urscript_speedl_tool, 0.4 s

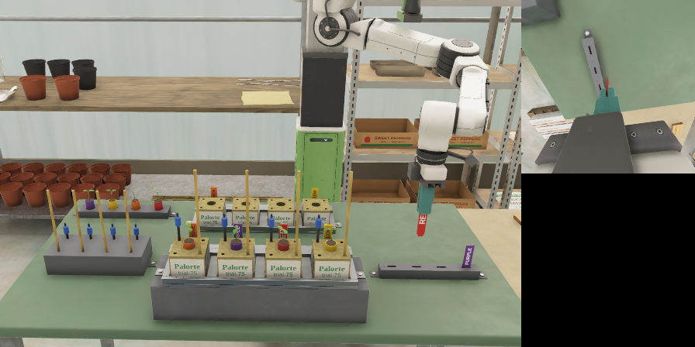R 392 569 1061, 1 100 -1, 3 1 100, 2. Base. Camera 738, 0 41 91, 100 0 0

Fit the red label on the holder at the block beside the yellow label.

speedl(in_tool([0.188, 0.143, -0.028, 0.00, 0.00, 0.00]), a=5)
rq_move(255)
set_base([0.000, 0.000, 0.000])
